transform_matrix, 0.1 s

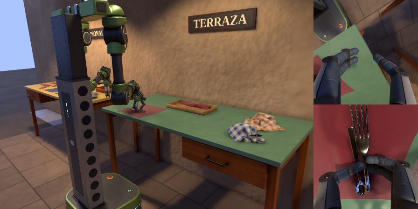R 411 4 810, 0 0 -100, -99 -11 0, 3, tips 0 -11 128, 12 9 130, -12 9 131. L 361 385 903, 0 0 -100, 54 84 0, 33, tips 0 26 146, 12 -25 147, -12 -25 146. Base. Camera -742 -1417 1355, 67 70 -26, 72 -70 -4
right matrix: 0.106 -0.994 0.001 0.411 -0.994 -0.106 -0.002 0.004 0.002 0.000 -1.000 0.810; gripper: 0.003; thumb: 0.000 -0.011 0.128; index: 0.012 0.009 0.130; middle: -0.012 0.009 0.131
left matrix: -0.842 0.540 -0.005 0.361 0.540 0.842 0.000 0.385 0.004 -0.002 -1.000 0.903; gripper: 0.033; thumb: 0.000 0.026 0.146; index: 0.012 -0.025 0.147; middle: -0.012 -0.025 0.146
base: 0.000 0.000 0.000

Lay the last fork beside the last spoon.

right matrix: 0.106 -0.994 0.000 0.409 -0.994 -0.106 -0.004 0.005 0.004 0.000 -1.000 0.811; gripper: 0.000; thumb: 0.000 -0.010 0.127; index: 0.012 0.008 0.129; middle: -0.012 0.008 0.130
left matrix: -0.842 0.540 -0.004 0.361 0.540 0.842 0.000 0.385 0.004 -0.003 -1.000 0.903; index: 0.012 -0.024 0.147; middle: -0.012 -0.025 0.147
